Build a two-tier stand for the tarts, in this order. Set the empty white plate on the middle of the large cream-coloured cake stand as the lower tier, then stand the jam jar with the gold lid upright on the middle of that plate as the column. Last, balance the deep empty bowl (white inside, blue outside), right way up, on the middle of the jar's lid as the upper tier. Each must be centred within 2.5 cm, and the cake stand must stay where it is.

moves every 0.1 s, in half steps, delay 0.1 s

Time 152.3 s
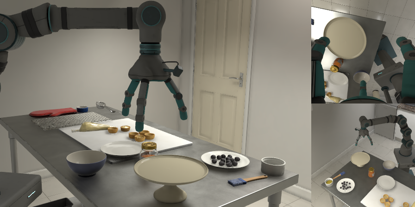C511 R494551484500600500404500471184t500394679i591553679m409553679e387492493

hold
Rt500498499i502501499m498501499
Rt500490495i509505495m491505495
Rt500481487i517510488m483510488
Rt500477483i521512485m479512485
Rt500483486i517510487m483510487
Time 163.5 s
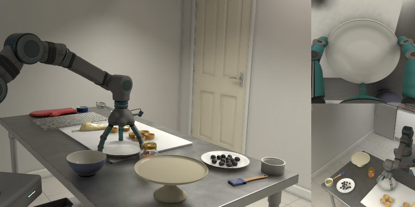C511 R461614598500600500513500401184t500393678i592551678m408552678e386505532

R500468500
R503438498
R508416490
R519408478500502500500
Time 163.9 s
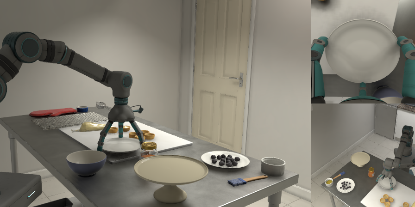C511 R461605598500600500513500401184t500393678i592551678m408551678e384502529

R529410464500504500500t500521505i466483507m534483507
R539424447500506500500
R548442436498510501500
R555462427498512501500
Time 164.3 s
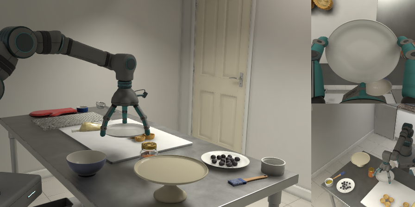C511 R467589590501600501511501401184t500393678i592551678m408551678e384499524

R558474422499512498500
R561486418499512498500
R561492418500512500500
R557494416498512501500
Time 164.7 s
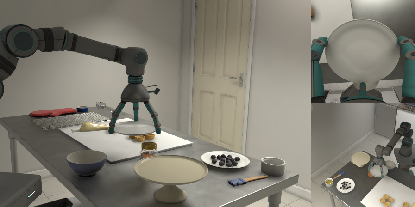C511 R481583571500600501500501400184t500393678i592551678m408551678e389499518

R554492415497512499500
R550494413499514498500
R548496410499512498500
R544494408499512498500
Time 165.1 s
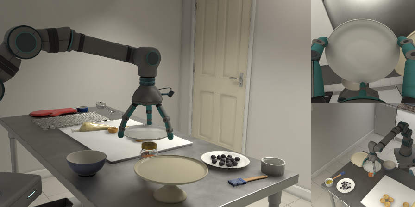C511 R492583552500600501491501400184t500393678i592551678m408551678e394499513

R541494407500512500500t500522506i466484507m533483507
R538494407500512500500
R536496406497514499500
R534496404497514499500
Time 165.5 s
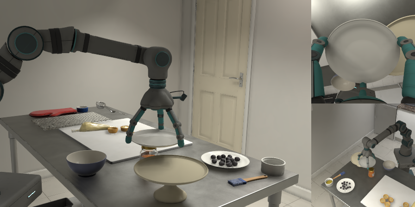C511 R500582535500600501483501402184t500394678i591551678m408551678e397500509

R532498404500514500500
R529504408500514500500
R527510414497512499500
R522520432497510499500
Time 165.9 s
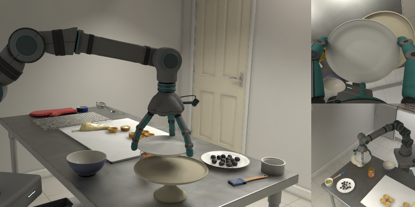C511 R507582514500600501472501404184t500394678i591551678m408551678e401501503

R516528453499508498500
R508528476
R502520492
R501510497
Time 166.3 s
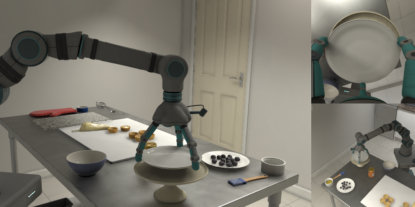C511 R511588503500600501467501406184t500394678i591551678m408551678e405503500

Rt500523506i468484507
hold
hold
hold
R497506499
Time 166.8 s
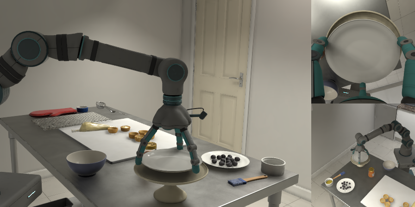C511 R511590502501600500467500406184t500394678i591551678m408551678e405503500

R494514499
R494516499
R497512499
hold
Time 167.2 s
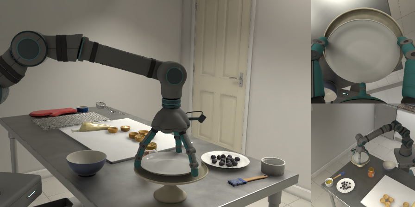C511 R510593502501600500467500406184t500394678i591551678m408551678e404503500

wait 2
R499500498t500517506i476488507m524487507
Rt500506502i492496503m508496503
Rt500499500i501501500m499501500
Rt500497499i503502500m498502500
Rt500495498i504502499m497502499
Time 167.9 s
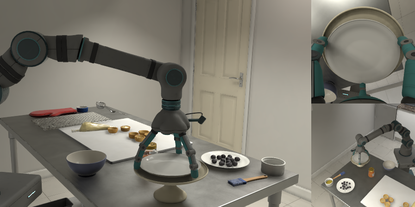C511 R510593502500600500467500406184t500392677i593552678m406552677e405504500

Rt500487492i509506493m491506493
Rt500492495i507505494m493505494
Rt500497497i504504496m496504496
hold
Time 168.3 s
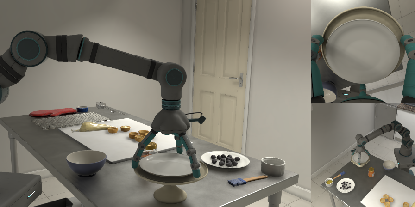C511 R510593502501600500467500406184t500381671i600557673m399557673e404503500

Rt500501501
R500496500
R500482500
R500464500
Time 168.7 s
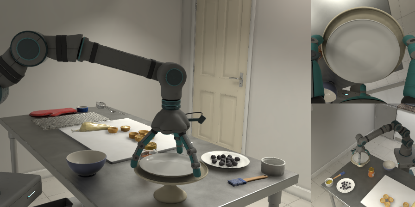C511 R510593502501600500467500406184t500383672i601559672m399558672e404503500

R500454500
R500456500
R500472500
hold
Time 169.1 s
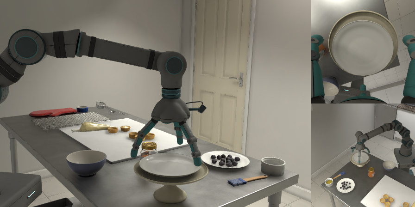C511 R510584502501600500467500406184t500383672i601559672m399558672e403502500

hold
R492486510502498496500t500507504i495497504m504498503
R481472522502496489500t500513507i490494507m509495507
R468468541504492481500t500512506i489494506m509495507
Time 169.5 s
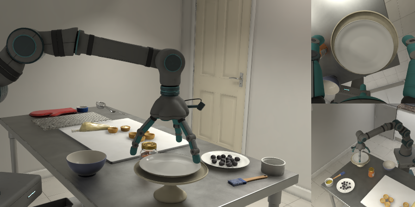C511 R509581504503600501468502405184t500387675i599557674m400557673e402501500

R456478556505488475500t500508503i489493504m510494505
R450484562507486471500t500505501i490494501m512493502
R448492562509486470500t500504500i490494500m510494500
R449496561510486469500t500504499i491495499m509495499
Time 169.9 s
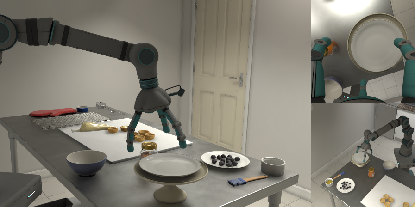C511 R500577516522597506478511403178t500399679i584548679m415549680e383492499

R451498560513486469500t500508499i490495499m509495499
R452502557513486469500t500510500i490494500m510494500
R453504559513484469500t500510500i489494500m510494500
R454508560514484471500t500509500i489493500m511494500
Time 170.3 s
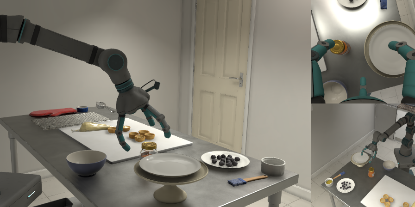C511 R489577531545587519494524403149t500411679i570540679m428541679e357488492

R455512559514484471500t500508500i489494500m511494500
R458524560515484473500t500508500i489494500m511494500
R465532560516486474500t500509500i489494500m511494500
R479542551514488478500t500510500i489494500m510494500
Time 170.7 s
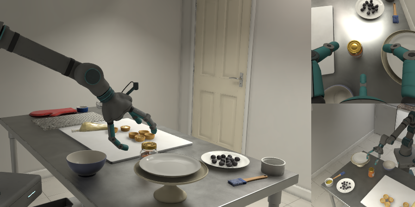C511 R482581543558575532509533406124t500420679i558534679m440535679e348488488

R491550540510490483500t500510500i490494500m510494500
R501550526506494491500t500510500i496497500m509495500
R506544516t500509500i496497500m504497500
R506526508t500512500m503498500
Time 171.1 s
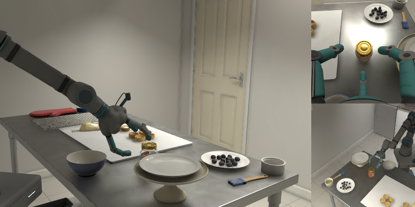C511 R481590551563567540518537409099t500433679i548528679m452528679e349489488

Rt500512500i498499500
Rt500502499i496498499m505497499
Rt500506498i488493497m512493497
R501502502t500503500i498499500m502499500
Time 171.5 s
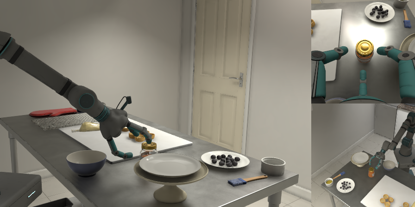C511 R481593551563567540518537409087t500443678i545526678m455526678e352490490

R509512506t500509499i494497499m506497499
R518526509t500501501i507504502m494504502
R523534513
R526534514502502499500e545500527
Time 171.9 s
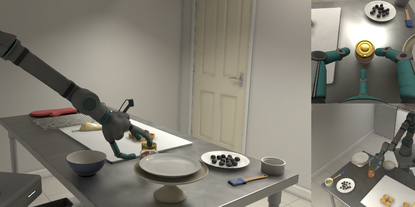C511 R484596553563567540518537409079t500449678i542524678m458524678e355490492

R522530512e541498525
R516522509e530498519
R508510504m499500500
hold
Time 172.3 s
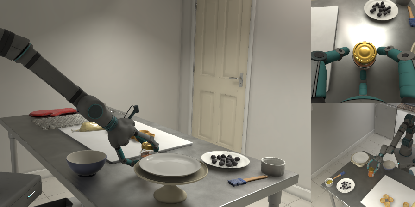C511 R488602555563567540517538409086t500447679i546526679m455526679e363490497

hold
hold
Rt500509500i492495500
Rt500514500i491495501
Ri491495500
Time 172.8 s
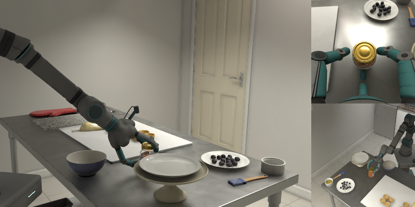C511 R488602555563566540517538409080t500452679i543525679m454526679e364490497

R500500500i491495500
Rt500506500i490494499
Rt500508499
Rt500510498
Rt500512496
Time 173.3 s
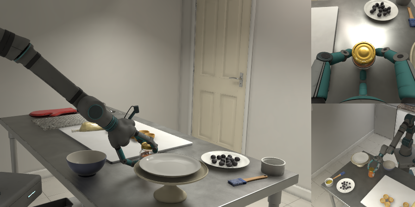C511 R488602555564566540518538409073t500460680i538524681m454526679e364490497

Rt500513495
Rt500513494
hold
hold
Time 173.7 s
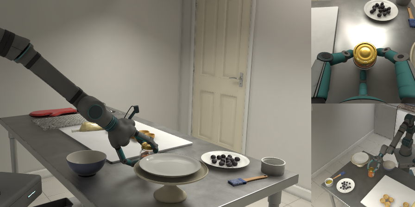C511 R488602555564566540518538409071t500464678i540526682m454526679e364490497

hold
R500488500
R500468500
R501444502e467498479
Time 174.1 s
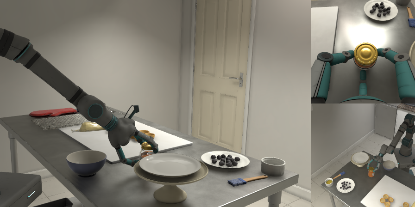C511 R488601555563567539517537409071t500466677i539529682m454526679e363490497

R502424499
R502414496
R503416493
R503432493499502498500
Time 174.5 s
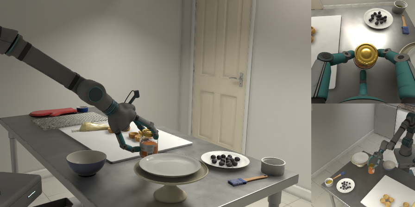C511 R488585554563566540517538409070t500466677i538529682m454526679e356489492

R502450496
R500472500
hold
hold
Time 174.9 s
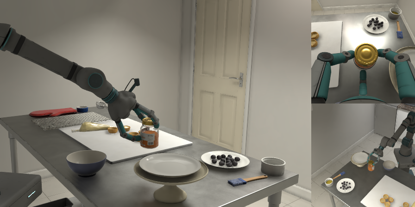C511 R489576554564566539517537409070t500466677i538529682m454526679e352488490

hold
R499498498
R499494496
R504474485500502500500
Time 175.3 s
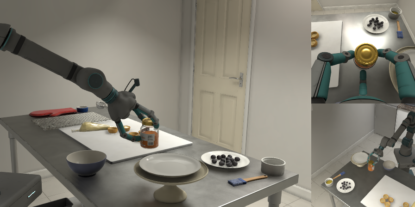C511 R489576554564566539517537409070t500466677i538529682m454526679e352488490

R510454469500506500500
R517448447502512499500
R526454427500516500500
R530466412500518500500
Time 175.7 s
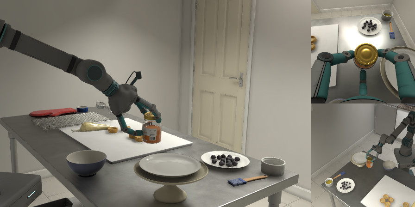C511 R492568545566566535511538408070t500466677i538529682m454526679e349488488

R532478404500520500500
R534488400500522500500
R534494400500522500500
R532504404499520498500
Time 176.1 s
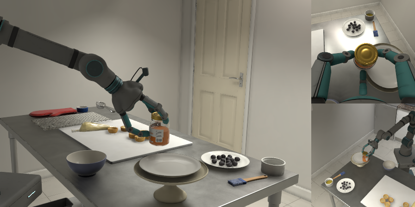C511 R499564524570566526497538408070t500466677i538529682m454526679e347488488

R530514412497518499500
R524526428497516499500
R518534444499512498500
R513540465499508498500
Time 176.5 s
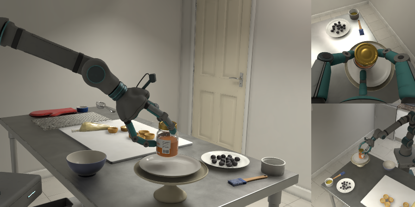C511 R505568506573566517486538408070t500466677i538529682m454526679e351488490

R507540481
R501530494
R499520498500502500500
hold
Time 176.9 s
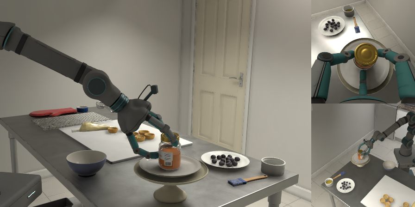C511 R506576503573566515484538409070t500466677i538529682m454526679e355488491

hold
R499502498
hold
Rt500486501i510506500m494504500
Rt500485501i512507500
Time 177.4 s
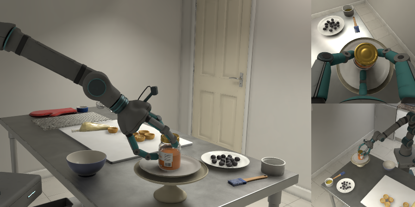C511 R506576503574566514484538409071t500466677i539528682m454526679e355488491

Rt500485501i512508501
R500502500t500485500i506505500
Rt500487500i502499498
Rt500493501i501496498
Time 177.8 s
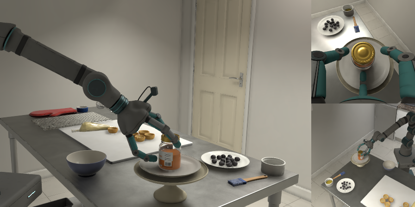C511 R506577503573566514484538409100t500442678i551535682m448530679e355489491

R500498500i501495498
hold
Ri501498499
hold
hold
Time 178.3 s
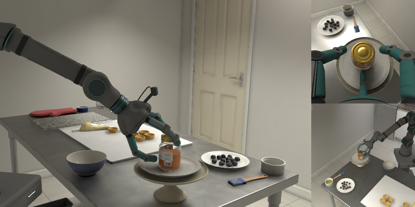C511 R506577503573566514484538409100t500440679i552530680m448530679e355489491

R487482499t500488500i510506499m490506500
R468462500500498500500t500476500i520512499m480512500
R448452509497494499500t500467500i529517500m471516500
R430456518493488500500t500465499i528516500m472516500
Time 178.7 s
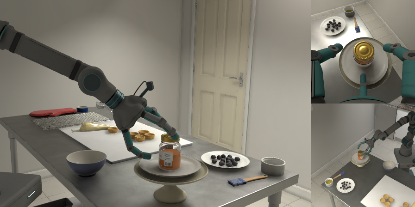C511 R501572503574566515485538409133t500422679i566538679m434538680e351488490

R421466529486478497500t500479500m481511499
R415482538479468497500i511507498m489507498
R415498545475462495500t500496499i505503499m495503499
R418504550474458493500
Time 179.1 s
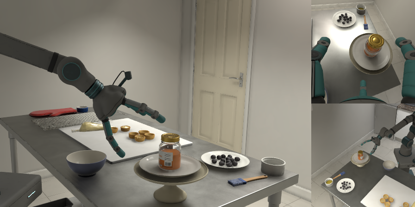C511 R484565510572566520503526403184t500395679i590552679m409553679e332490485

R425512550472458495500t500498499
R429516548474458493500
R431520549474456493500t500501500
R434520549476456492500
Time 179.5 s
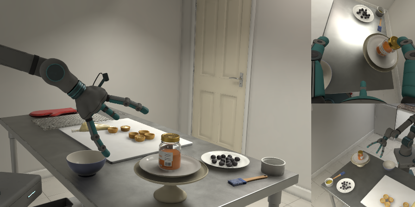C511 R468568520569567528534505406184t500393678i592553678m407554678e319495477

R436522548477456491500
R438522547476454490500e476530458
R438524547476454490500e480538456
R437526550479454490500e485542452
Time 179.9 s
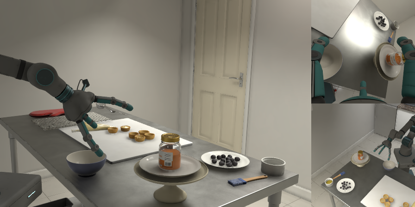C511 R454573531564568537562484423184t500393678i592553678m407554678e312501467

R435532551481454489500e492544452
R438536551482454488500e501536451
R444542550483460490500e509530460
R456546546488466493500e518520473
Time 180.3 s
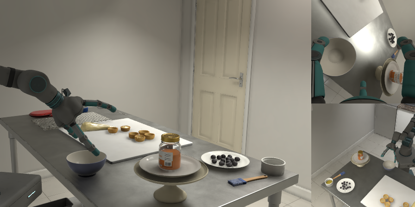C511 R440580542556568547581468450184t500393678i592553678m407554678e310510456

R476544533495478496500
R493538522
R498522511
hold
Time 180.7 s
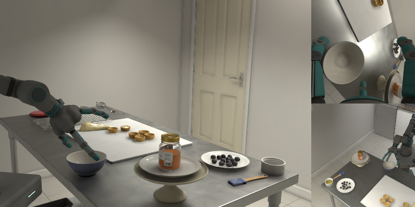C511 R436589548552569551585463462184t500393678i592553678m408554678e314512453

R500500500
hold
R501504502
R509518503
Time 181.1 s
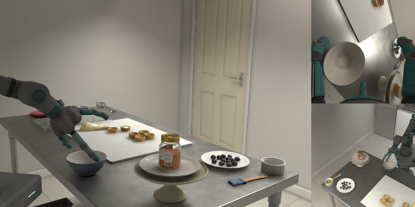C511 R436589548552569551585464462184t500393678i592553678m408554678e315512454

R516534506
R516536509
R511530509
R506516506500502500500
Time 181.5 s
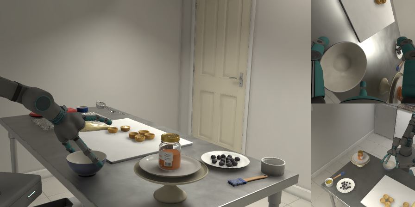C511 R439596550552569551585464462184t500393678i592553678m408554678e319509459

hold
R500500500500500500500
hold
hold
